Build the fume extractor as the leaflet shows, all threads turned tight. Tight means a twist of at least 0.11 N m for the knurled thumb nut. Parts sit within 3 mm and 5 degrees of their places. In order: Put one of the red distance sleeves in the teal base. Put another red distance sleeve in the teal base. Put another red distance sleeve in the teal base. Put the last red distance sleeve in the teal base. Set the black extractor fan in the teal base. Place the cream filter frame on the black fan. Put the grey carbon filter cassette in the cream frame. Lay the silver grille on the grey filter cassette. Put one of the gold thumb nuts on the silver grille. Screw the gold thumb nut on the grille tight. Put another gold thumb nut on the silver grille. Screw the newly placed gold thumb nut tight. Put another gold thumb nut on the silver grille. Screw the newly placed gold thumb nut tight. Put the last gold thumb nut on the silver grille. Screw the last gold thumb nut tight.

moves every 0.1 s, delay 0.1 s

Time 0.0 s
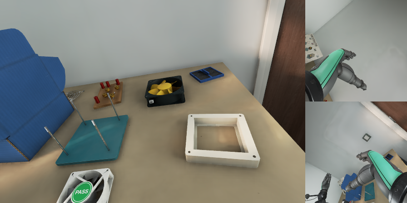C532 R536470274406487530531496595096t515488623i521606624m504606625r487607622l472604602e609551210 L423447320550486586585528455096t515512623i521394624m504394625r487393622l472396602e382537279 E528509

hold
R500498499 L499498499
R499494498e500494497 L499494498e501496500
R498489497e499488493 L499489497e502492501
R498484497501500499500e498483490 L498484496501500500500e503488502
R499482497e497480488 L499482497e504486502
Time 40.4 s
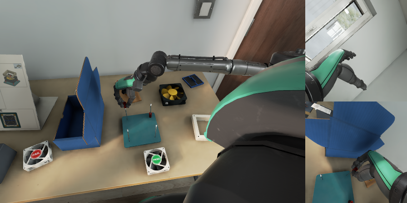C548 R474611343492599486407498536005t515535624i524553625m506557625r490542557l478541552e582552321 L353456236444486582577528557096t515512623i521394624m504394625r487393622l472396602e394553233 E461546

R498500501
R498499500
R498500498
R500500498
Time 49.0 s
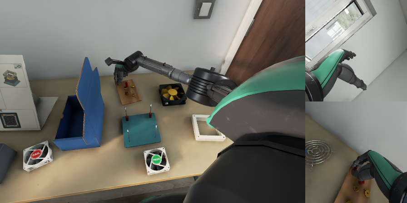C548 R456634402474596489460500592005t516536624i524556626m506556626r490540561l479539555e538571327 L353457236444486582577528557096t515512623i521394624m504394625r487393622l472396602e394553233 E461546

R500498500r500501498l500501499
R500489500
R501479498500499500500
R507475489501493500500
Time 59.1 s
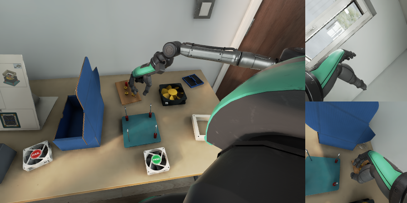C548 R487611363495599485404499529023t515528624i523566626m507566625r490540566l478539559e585550320 L353456236444486582577528557096t515512623i521394624m504394625r487393622l472396602e394553233 E461546

R476516547501513500500
R476517547501512500500
R476517547501511499500
R476516545501511499500
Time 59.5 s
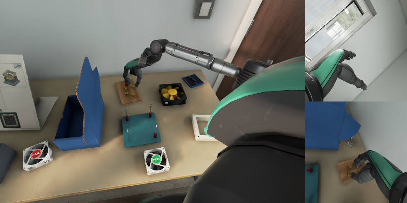C548 R477617382492599486411500546023t515528624i523566626m507566625r490540566l478539559e570562325 L353456236444486582577528557096t515512623i521394624m504394625r487393622l472396602e394553233 E461546

R478515541501510499500
R483512533502508499500
R488509523502506499500
R494506512
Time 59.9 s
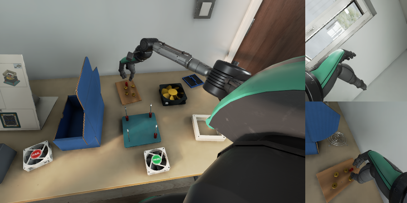C548 R470622398492599488418501557023t515528624i523566626m507566625r490540566l478539559e551566329 L353456236444486582577528557096t515512623i521394624m504394625r487393622l472396602e394553233 E461546

R498503504501501500500
hold
R500500499
hold
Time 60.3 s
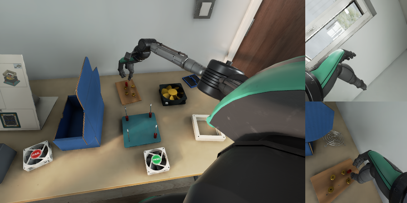C548 R468623400492599489419500559023t515528624i523566626m507566625r490540566l478539559e546566329 L353456236444486582577528557096t515512623i521394624m504394625r487393622l472396602e394553233 E461546

hold
hold
R500506500
R499513499
R498517498
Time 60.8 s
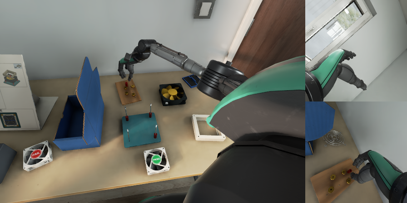C548 R468625400492599489419500559023t515528624i523566626m507566625r490540566l478539559e546567329 L353456236444486582577528557096t515512623i521394624m504394625r487393622l472396602e394553233 E461546

R498517498
R499516498
R499514498
R499508499
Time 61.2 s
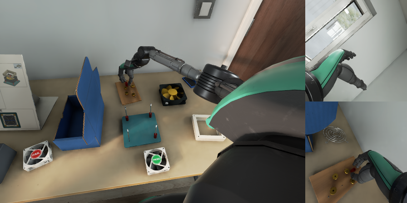C548 R468632399492599489419500559023t515528624i523566626m507566625r490540566l478539559e544569328 L353456236444486582577528557096t515512623i521394624m504394625r487393622l472396602e394553233 E461546

hold
hold
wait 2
Rt500505500i500494500m500495500
hold
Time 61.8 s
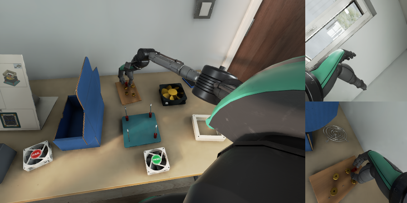C548 R467633399492599489419500559023t515528625i523566626m507566625r490540566l478539559e543570328 L353456236444486582577528557096t515512623i521394624m504394625r487393622l472396602e394553233 E461546

Rt500505500i500494500m500494500
Rt500505500i500494500m500494500
Rt500505500i500494500m500494500
Rt500505500i500494500m500494500
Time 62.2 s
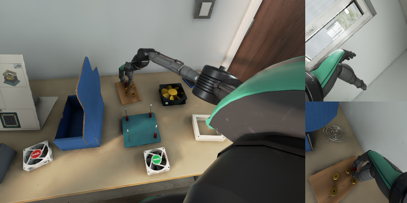C548 R467633399492599489419500559009t515534625i523558626m507558626r490540566l478539559e543570328 L353456236444486582577528557096t515512623i521394624m504394625r487393622l472396602e394553233 E461546

Rt500501499i500495499m500498499
Rt500506498i500497499m499497498r500500499
Rt501511496i499497498m499496497r500500497l501500497
Rt501510497i499499499
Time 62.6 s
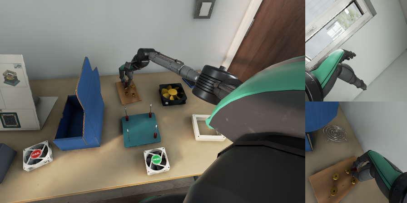C548 R467633399492599489419500559006t515534625i524554626m506556626r490540565l478539559e543570328 L353456236444486582577528557096t515512623i521394624m504394625r487393622l472396602e394553233 E461546

Rt500507498m500497499r500500497
Ri499497499r500500497l500500498
Rl500500498
Rm500496498r500501497l500500498
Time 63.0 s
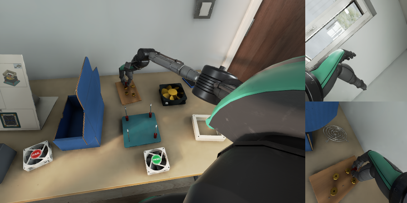C548 R467633399492599489419500559005t516536624i523555626m506557626r490540561l479540556e543570328 L353456236444486582577528557096t515512623i521394624m504394625r487393622l472396602e394553233 E461546

hold
Rl500501499
hold
hold
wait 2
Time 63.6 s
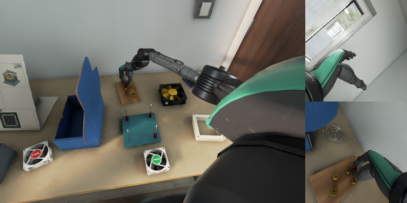C548 R467633399492599489419500559005t515536624i523555626m506556626r491541559l479540554e543570328 L353456236444486582577528557096t515512623i521394624m504394625r487393622l472396602e394553233 E461546

R501489500
R501478497500499500500e511491504
R502473487500494500500e520490503
R504476474500488500500
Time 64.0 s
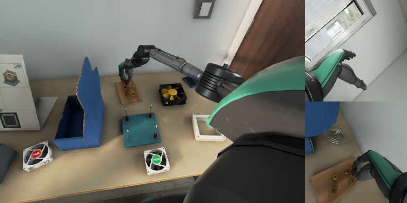C548 R467628398492599489419500558005t515536624i523555626m506556626r491541559l479540554e545568328 L353457236444486582577528557096t515512623i521394624m504394625r487393622l472396602e394553233 E461546

R506481460500481501500r499501499l500500499
R507483452501477501500t500508498i499496499m500496498l500501499
R508484448501476501500m500495498r500501498l500501498
R508483447500476500500i499496498r500501498
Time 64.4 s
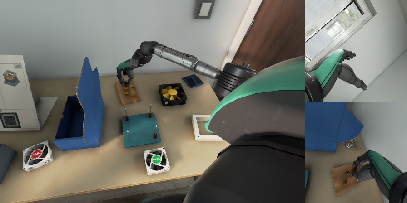C548 R470620382494599489406499534005t515536624i523555626m506556625r490542558l478541553e558566327 L353457236444485582577528557096t515512623i521394624m504394625r487393622l472396602e394553233 E461546

R508481447500475501500
R507481448500475501500t500509497l500500499
R507480449500476501500
R507480449501476500500
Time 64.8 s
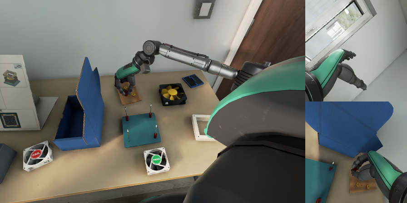C548 R473613360497599489400497501005t515536624i523555625m507556626r490543556l478542551e569563325 L353457236444485582577528557096t515512623i521394624m504394625r487393622l472396602e394553233 E461546

R508484447501475500500e514489498
R508488446500475500500
R508492445500475500500
R507495446500475501500
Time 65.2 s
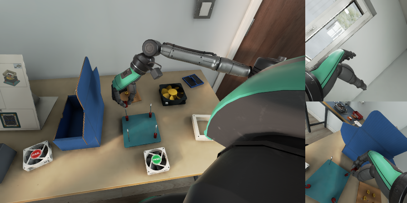C548 R477607339501600491406498467005t515536624i523555625m507556626r490543556l478541551e575559323 L353456236444486582577528557096t515512623i521394624m504394625r487393622l472396602e394553233 E461546

R507499451500477501500
R506501457500480501500
R504506472500486500500
R502510486500493500500
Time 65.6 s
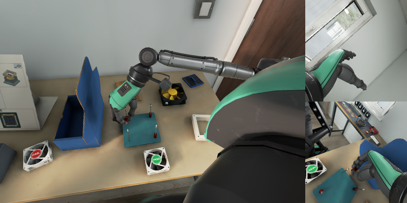C548 R479606320502600493420497440005t515536624i523555625m507556626r490543556l478541551e577559322 L353456236444485582577528557096t515512623i521394624m504394625r487393622l472396602e394553233 E461546

R500508496
R500503499
hold
hold
hold
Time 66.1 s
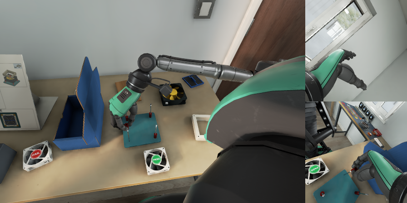C548 R480609318502600493422497437005t515536624i523555625m507556626r490543556l478541551e577560322 L353456236444486582577528557096t515512623i521394624m504394625r487393622l472396602e394553233 E461546

R501501500
R501502500
R501502500
R501502501
R500501501
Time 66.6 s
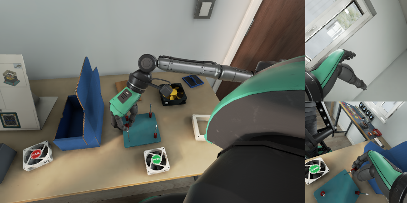C548 R480610318502600493422497437005t515536624i523555625m507556626r490543556l478541551e577560322 L353456236444486582577528557096t515512623i521394624m504394625r487393622l472396602e394553233 E461546

R499500500
R498500498
R499500497
R501500498
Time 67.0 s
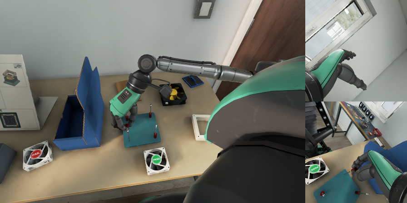C548 R480610318502600493422497437005t515536624i523555625m507556626r490543556l478541551e577560322 L353456236444486582577528557096t515512623i521394624m504394625r487393622l472396602e394553233 E461546

R503500499
R503500501
hold
R500501502
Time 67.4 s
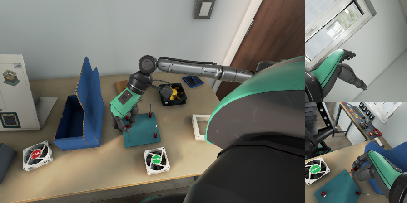C548 R480610317502600493422497437005t515536624i523555625m507556626r490543556l478541551e578560322 L353456236444486582577528557096t515512623i521394624m504394625r487393622l472396602e394553233 E461546

R499501502
R498501501
R498501500
R498501498t499505499i500498500
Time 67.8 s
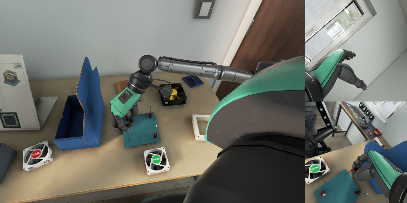C548 R480610318502600493422497437005t515536624i523555625m507556626r490543556l478541551e577560322 L353456236444485582577528557096t515512623i521394624m504394625r487393622l472396602e394553233 E461546

R500500498r500500501l501500501
R501500498
R502500499t500507498m500496498r500499501
R501500500
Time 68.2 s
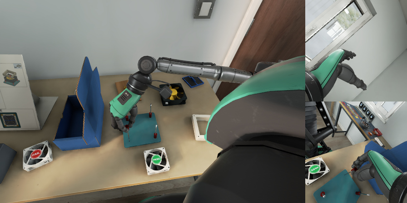C548 R480611317502600493422497437005t515535625i524555626m507556626r490543557l478541552e577560322 L353456236444486582577528557096t515512623i521394624m504394625r487393622l472396602e394553233 E461546

R500501501
hold
R500502500t500507498
R500501500
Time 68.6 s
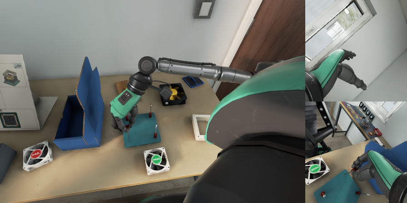C548 R480611317502600493422497437005t515535625i524555626m507556626r490542558l479541552e577560321 L353456236444486582577528557096t515512623i521394624m504394625r487393622l472396602e394553233 E461546

Ri499497499m499495498
Rt500508498
Rr500501499
hold
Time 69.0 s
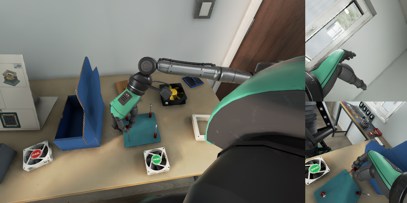C548 R480612317502600492422497437005t515535625i524555626m506556626r490542558l479541552e577561321 L353456236444486582577528557096t515512623i521394624m504394625r487393622l472396602e394553233 E461546

Rm500495497
Rt501508497
Rl500500499
R500501500
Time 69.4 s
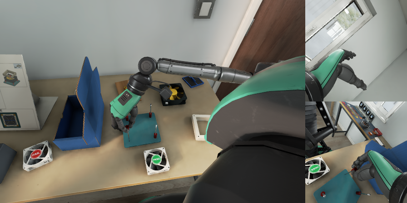C548 R480611317502600493422497437005t515536625i524555626m506556625r490543557l479541552e577561321 L353456236444486582577528557096t515512623i521394624m504394625r487393622l472396602e394553233 E461546

R500509500r500500499
R500519501
R500530501
R500536500
